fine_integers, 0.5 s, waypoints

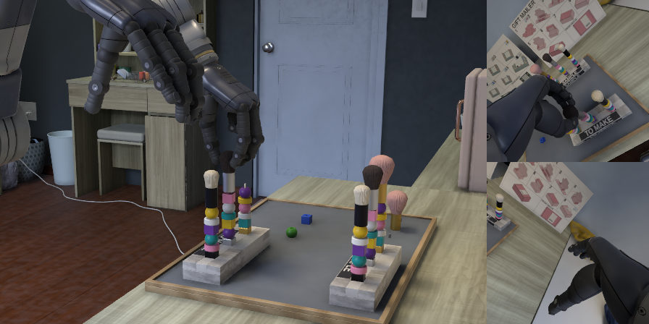R 460 -245 1098, 0 0 -100, 100 0 0, 96, tips 15 -12 123, 21 106 124, 4 106 125, -13 107 122, -28 104 102. L 416 75 977, 0 1 -100, -100 9 0, 19, tips 15 -28 124, 24 -62 125, 6 -63 126, -9 -41 61, -21 -40 55. Base. Camera 822 -856 1198, -37 90 -22, 92 38 1
45973,-24496,109786,-22209,-22209,30,9600,1494,-1204,12306,2111,10564,12424,395,10632,12533,-1255,10667,12163,-2815,10435,10223,41584,7456,97739,-21145,23192,121,1911,1534,-2816,12438,2360,-6178,12538,570,-6277,12557,-946,-4060,6108,-2059,-3954,5493,0,0,0

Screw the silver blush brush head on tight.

45983,-24411,109793,-22211,-22208,40,9600,1492,-1200,12307,2112,10562,12425,393,10631,12533,-1256,10666,12164,-2816,10434,10224,41490,7568,97632,-7081,30614,95,382,1533,-4266,12038,2258,-5467,12332,571,-5584,12259,-1025,-4103,5753,-2110,-4048,5195,-10,-2,-1
